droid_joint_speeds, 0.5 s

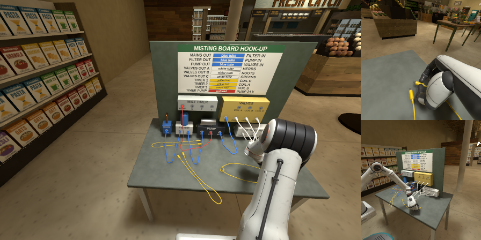R joints 26 41 105 -81 60 158, 519 -424 799, 29 -36 -88, -77 -63 0, 0, tips 23 52 154, 26 78 157, 9 64 90, -15 61 81, -31 59 73. Torso joints 502. Base. Camera 30 158 1584, 80 3 -59, 4 -100 0

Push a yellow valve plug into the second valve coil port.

[-0.09, -0.54, 0.14, 0.15, 0.03, -0.66, 1.00, 0.000, -0.005, 0.003, -0.001, 0.004, 0.003, 0.000, 0.000, -0.003, 0.001, 0.001, -0.002, -0.001, 0.002, -0.002, 0.000, 0.000, 0.000, 0.000]
